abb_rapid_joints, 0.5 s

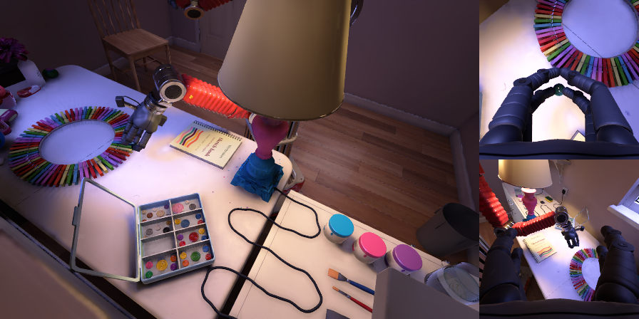R joints 57 31 -30 106 108 -77 42, 475 -27 1142, -9 93 -36, 96 17 21, 126, tips 18 -74 147, 18 74 147, -18 74 147, -18 -74 147. L joints 22 -10 9 106 -4 -87 76, 604 244 825, 60 -3 -80, -5 -100 0, 0, tips 18 7 146, 18 -5 146, -18 -13 145, -18 14 146. Torso joints 421. Camera 466 819 1336, -25 -63 -74, -96 28 8
T_ROB_R: MoveAbsJ [56.9,31.2,-29.6,105.8,108.4,-77.2,41.8], vmax, fine, tool0;
T_ROB_R: g_MoveTo 126.1;
T_ROB_R: Set_thumb [18.4,-73.8,146.7];
T_ROB_R: Set_index [18.4,73.6,146.7];
T_ROB_R: Set_middle [-18.4,73.6,146.7];
T_ROB_R: Set_ring [-18.4,-73.6,146.7];
T_ROB_L: MoveAbsJ [22.2,-9.7,9.5,106.1,-4.4,-86.5,76.1], vmax, fine, tool0;
T_ROB_L: g_MoveTo 0.0;
T_ROB_L: Set_thumb [18.4,7.5,146.0];
T_ROB_L: Set_index [18.4,-5.5,145.9];
T_ROB_L: Set_middle [-18.4,-13.2,145.4];
T_ROB_L: Set_ring [-18.4,13.7,145.7];
Set_torso [420.8];

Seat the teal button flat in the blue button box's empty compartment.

T_ROB_R: MoveAbsJ [56.8,31.2,-29.6,105.8,108.4,-77.2,41.8], vmax, fine, tool0;
T_ROB_L: MoveAbsJ [27.9,-9.7,18.0,101.2,-15.9,-83.0,85.7], vmax, fine, tool0;
T_ROB_L: Set_thumb [18.4,5.1,144.7];
T_ROB_L: Set_index [18.4,-1.4,144.1];
T_ROB_L: Set_middle [-18.4,-11.6,145.0];
T_ROB_L: Set_ring [-18.4,12.8,144.5];
